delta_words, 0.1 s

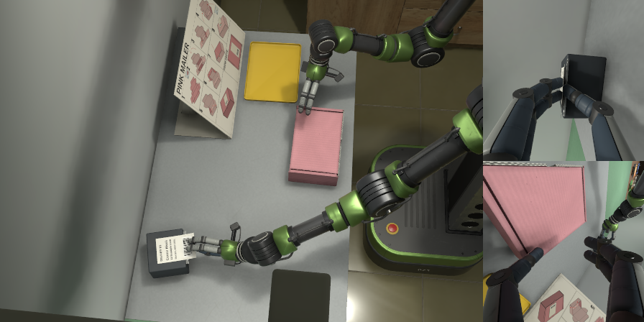R 104 1692 963, -26 66 -71, -20 -75 -63, 62, tips 0 -40 145, 12 39 147, -12 39 147. L -243 1751 542, -98 9 18, 9 100 -1, 0, tips 0 6 145, 12 -8 147, -12 -7 147. Base. Camera 1831, -5 91 42, 100 6 0

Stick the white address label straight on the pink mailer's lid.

R right 0 close 21t500512500i500488500m500488500 L right 17 up 31 away 3 tipaway 0t500490495i500508497m500509496 B500500500
